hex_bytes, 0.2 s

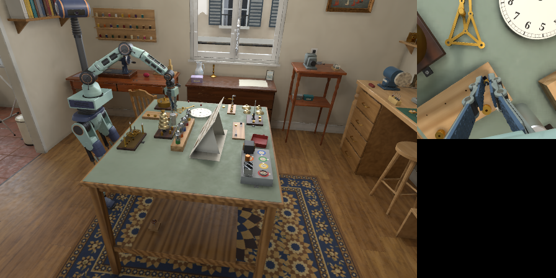R -263 810 1909, 6 99 14, 90 0 -43, 11. Base. Camera 890, 1 50 87, 100 -2 0

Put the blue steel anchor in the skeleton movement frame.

81280479B800800800FFF800800800
